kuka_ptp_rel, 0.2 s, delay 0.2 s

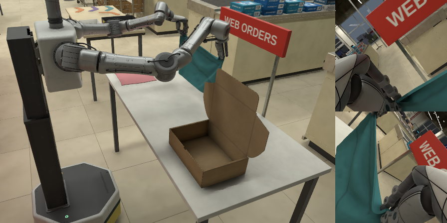R joints 74 41 -34 65 80 -69 -36, 863 -219 1152, 31 0 -95, 47 87 15, 0, tips 16 39 136, 27 53 135, 7 56 138, -11 52 132. L joints 68 43 -44 85 35 -71 49, 860 219 1153, 31 0 -95, -95 0 -31, 1, tips 16 -35 135, 25 -53 135, 6 -53 136, -11 -51 132. Torso joints 741. Base. Camera -35 -1443 1696, 37 77 -52, 91 -41 3

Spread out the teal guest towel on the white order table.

R: PTP_REL {A1 -0.05, A2 0.01, A3 -0.01, A4 0.14, A5 -0.05, A6 0.02, A7 0.11}
R: GRIP(0.4)
L: GRIP(0.0)
